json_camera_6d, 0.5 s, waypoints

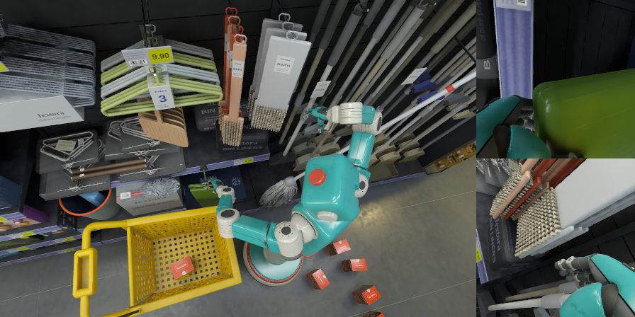R 256 -119 877, -7 44 90, -62 -73 31, 63, tips 10 -8 81, 14 69 82, 3 70 83, -8 70 80, -19 69 68. L -120 141 1236, -56 36 75, 6 92 -40, 33, tips 10 -9 82, 14 -52 83, 3 -53 83, -8 -53 80, -18 -56 72. Camera 1880, 7 -44 -90
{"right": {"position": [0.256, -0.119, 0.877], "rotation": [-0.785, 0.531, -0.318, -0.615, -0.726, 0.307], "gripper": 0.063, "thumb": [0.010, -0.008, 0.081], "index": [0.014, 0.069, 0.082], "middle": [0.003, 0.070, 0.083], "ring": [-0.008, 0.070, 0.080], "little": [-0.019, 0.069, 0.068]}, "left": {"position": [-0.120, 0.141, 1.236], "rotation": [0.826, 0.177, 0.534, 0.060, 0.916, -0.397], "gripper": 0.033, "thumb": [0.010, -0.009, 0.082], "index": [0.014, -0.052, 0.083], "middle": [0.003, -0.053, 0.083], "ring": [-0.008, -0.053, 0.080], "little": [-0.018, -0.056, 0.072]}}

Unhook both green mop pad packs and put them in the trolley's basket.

{"right": {"position": [0.256, -0.119, 0.877], "rotation": [-0.785, 0.532, -0.317, -0.616, -0.726, 0.308], "gripper": 0.063, "thumb": [0.010, -0.008, 0.081], "index": [0.014, 0.069, 0.082], "middle": [0.003, 0.070, 0.083], "ring": [-0.008, 0.070, 0.080], "little": [-0.019, 0.069, 0.068]}, "left": {"position": [-0.119, 0.142, 1.235], "rotation": [0.826, 0.174, 0.536, 0.063, 0.917, -0.394], "gripper": 0.018, "thumb": [0.011, -0.041, 0.070], "index": [0.014, -0.035, 0.079], "middle": [0.003, -0.040, 0.080], "ring": [-0.008, -0.049, 0.079], "little": [-0.018, -0.056, 0.072]}}
